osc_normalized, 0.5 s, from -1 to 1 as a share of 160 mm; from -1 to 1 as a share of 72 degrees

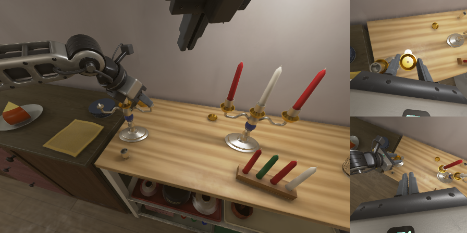R 398 -51 405, 52 19 -83, 34 -94 0, 5. L 513 66 201, 40 -38 -83, -68 -73 0, 43. Base. Head -5 43. Camera 123 -7 480, 73 -6 -68, -8 -100 0

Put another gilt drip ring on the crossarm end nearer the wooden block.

[0.000, 0.000, 0.000, 0.000, 0.000, 0.000, 0.86, 0.128, -0.110, -0.018, 0.000, 0.000, 0.000, 0.39, 0.000, 0.000, 0.000, 0.000, 0.000]
